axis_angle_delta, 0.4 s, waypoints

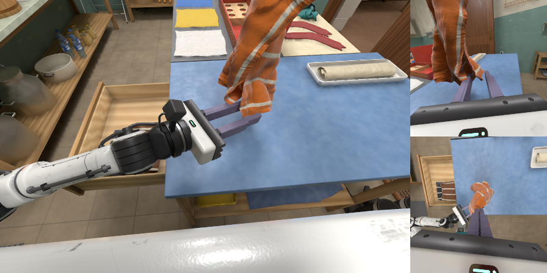R 436 -137 1212, 4 6 -100, -17 -98 -6, 2. L 400 -130 954, 43 -89 -17, -90 -44 0, 37. Base. Head -5 56. Camera 141 -6 1250, 56 -5 -83, -9 -100 0

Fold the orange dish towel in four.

right position: 0.0 -0.1 0.0; rotation: 0.01 -0.07 1.00 0.7; gripper: 0.0
left position: 0.2 -0.4 0.0; rotation: 0.41 0.80 -0.43 0.6
base: 0.0 0.0 0.0
